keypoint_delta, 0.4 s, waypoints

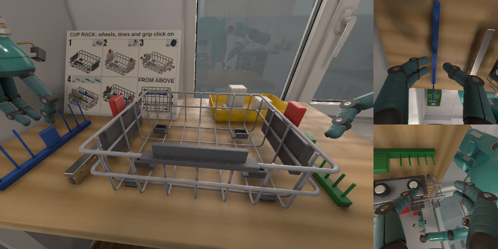R 254 116 146, -65 72 -23, 11 -21 -97, 71, tips 0 -45 145, 12 43 146, -12 44 146. L -326 139 267, 1 100 1, 100 -1 -8, 27, tips 0 23 146, 12 -21 147, -12 -22 147. Base. Head -16 31. Camera 229, 0 51 86, 100 0 0

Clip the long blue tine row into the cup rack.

R500500500499501504500499496t500500500i500500500m500500500 L499540502502500500493499501t500500500i500499500m500500500 B500500500
